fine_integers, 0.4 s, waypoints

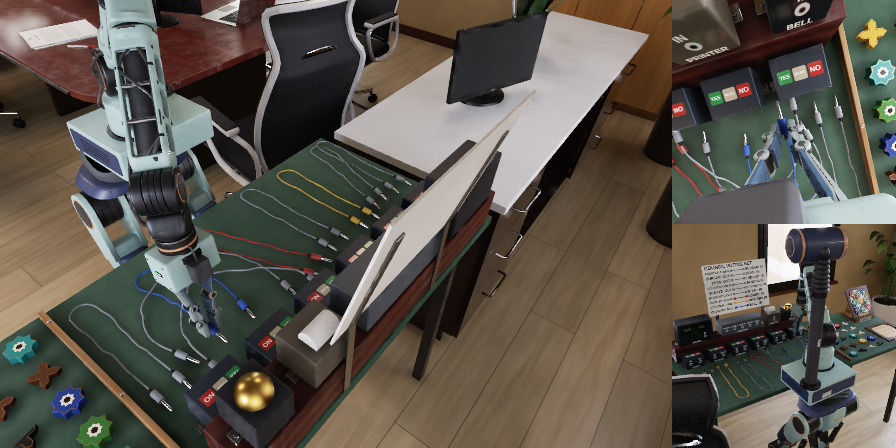R 533 -246 112, 18 0 -98, -3 -100 0, 12. Base. Camera 1016 -535 833, -43 60 -67, 79 61 3
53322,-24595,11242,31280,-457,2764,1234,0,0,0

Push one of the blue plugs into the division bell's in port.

59005,-30784,14694,31277,-358,2769,0,-7,0,1
